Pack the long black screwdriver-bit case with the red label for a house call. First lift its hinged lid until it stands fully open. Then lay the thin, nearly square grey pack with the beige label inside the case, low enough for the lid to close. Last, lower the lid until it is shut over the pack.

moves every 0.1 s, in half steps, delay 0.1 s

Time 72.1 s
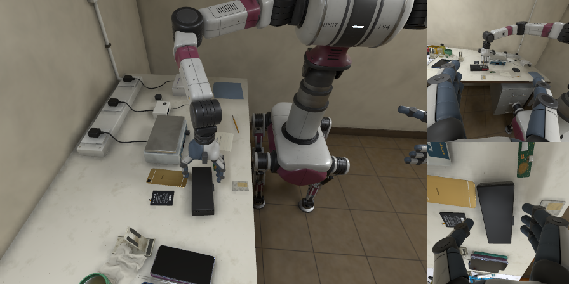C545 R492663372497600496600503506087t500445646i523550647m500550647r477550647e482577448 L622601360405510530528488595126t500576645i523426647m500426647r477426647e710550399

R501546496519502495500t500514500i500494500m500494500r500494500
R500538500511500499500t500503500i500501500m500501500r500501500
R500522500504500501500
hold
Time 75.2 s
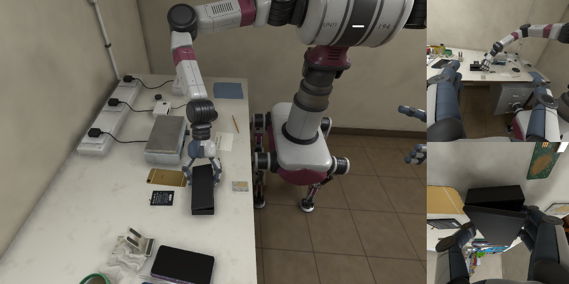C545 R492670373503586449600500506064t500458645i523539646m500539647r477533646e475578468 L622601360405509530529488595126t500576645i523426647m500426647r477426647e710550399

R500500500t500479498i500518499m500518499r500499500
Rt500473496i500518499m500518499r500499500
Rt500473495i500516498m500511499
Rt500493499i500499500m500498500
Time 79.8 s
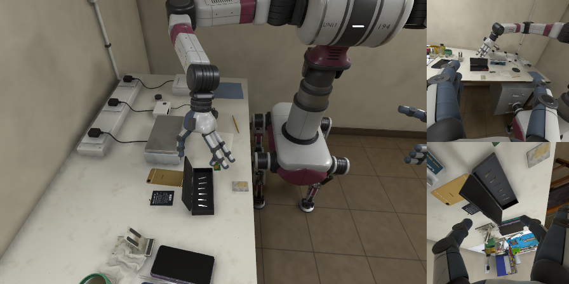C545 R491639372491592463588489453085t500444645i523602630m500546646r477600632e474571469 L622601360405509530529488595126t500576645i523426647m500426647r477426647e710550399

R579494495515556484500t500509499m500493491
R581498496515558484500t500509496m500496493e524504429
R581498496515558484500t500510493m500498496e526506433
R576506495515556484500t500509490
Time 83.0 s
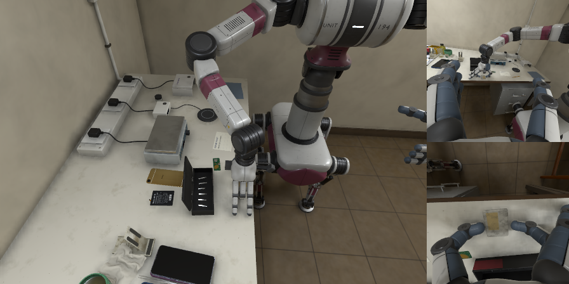C545 R524678371499600500497500400041t500469629i523603629m500528630r477603629e491588436 L622601360405509530528488595126t500576645i523426647m500426647r477426647e710550399

Rm500496501
Rt500503500m500495500
Rt500499499i500499501m500498499
Rt500500499i500495505m500497499r500497503
Ri500494505r500495504
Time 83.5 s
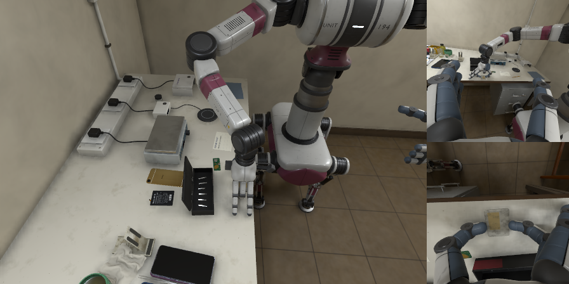C545 R524678371499600500497500400035t500473629i523603629m500525630r477603629e491588436 L622601360405509530528488595126t500576645i523426647m500426647r477426647e710550399

R500504503t500502500i500494505m500497500r500494505
Ri500494505r500495504
Rt500503500i500494505r500494505
R500504503
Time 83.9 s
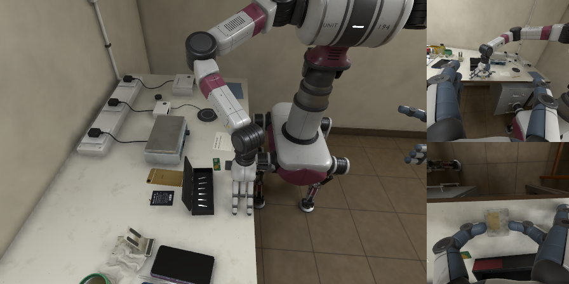C545 R524678371499600499497499400035t500472628i523599632m500525630r477599633e491588436 L622601360405509530528488595126t500576645i523426647m500426647r477426647e710550399

R500496503i500496503m500496499
R500488503r500497502
R499474502500500500500
R496460499498500499500i500497502m500496499
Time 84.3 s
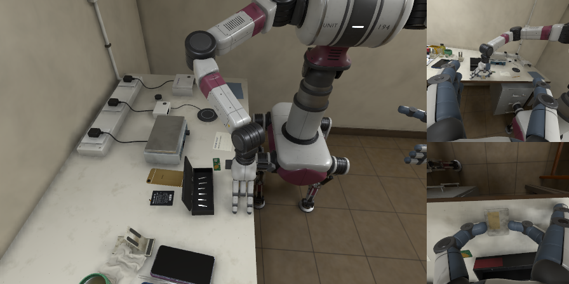C545 R524677371499600499497499400033t500473629i523595635m500524630r477595636e491587436 L622602360405509530528488595126t500576645i523426647m500426647r477426647e710550399

R475448495493498499500i500497502r500497502
R451444491487496500500t500503499i500497502r500496503
R422454485484496500500i500497502r500496503
R406472482483496499500e472488547
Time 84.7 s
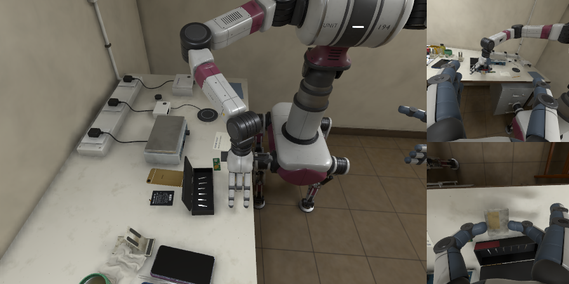C545 R519666370499600494498494400033t500473629i523592637m500524631r477592637e486582441 L622601360405509530529488595126t500576645i523426647m500426647r477426647e710550399

R402492481484496500500e477500543
R407506484484496500500
R428510487486496501500i500498501
R451508491490498502500
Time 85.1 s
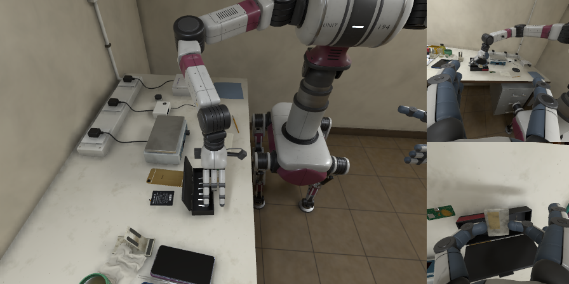C545 R499663366501598482501482402033t500473629i523590639m500524631r477590639e481581449 L622602360405509530528488595126t500576645i523426647m500426647r477426647e710550399

R475504495494498501500
hold
hold
R500500500
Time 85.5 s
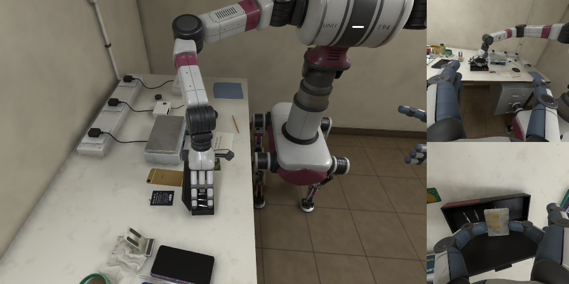C545 R492664364501597477503477403033t500473629i523588640m500524631r477590639e480581452 L622601360405509530528488595126t500576645i523426647m500426647r477426647e710550399

R500504500
R499516502
R500528503
R500534503
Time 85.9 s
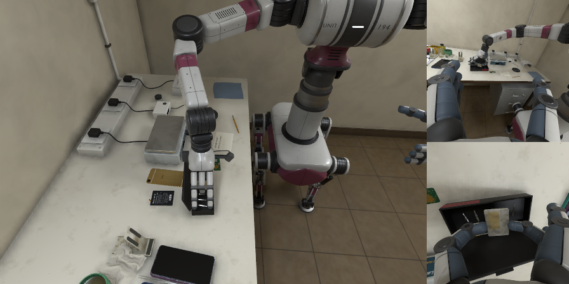C545 R492667365501597477503477403033t500473629i523588640m500524631r477590639e480581451 L622601360405509530528488595126t500576645i523426647m500426647r477426647e710550399

R500536500
R500530500
R500522500
hold
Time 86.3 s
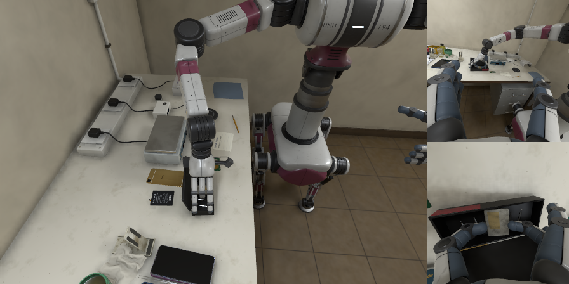C545 R492673365501597477503477403033t500473629i523588640m500524631r477590639e482583450 L622601360405510530528488595126t500576645i523426647m500426647r477426647e710550399

R500504500
hold
hold
hold
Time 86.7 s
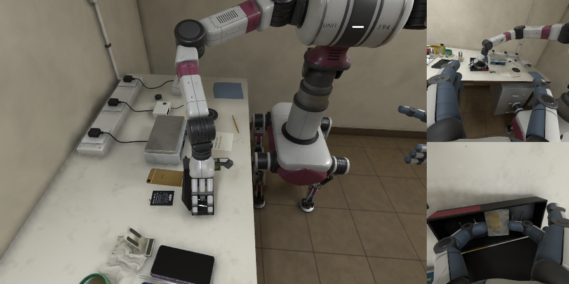C545 R492674365501597477503477403033t500473629i523588640m500524631r477590639e482584449 L622601360405509530528488595126t500576645i523426647m500426647r477426647e710550399

Rt500502499m500497499
Rt500501500m500499500
Rt500499500m500501500
Rt500497500m500503500
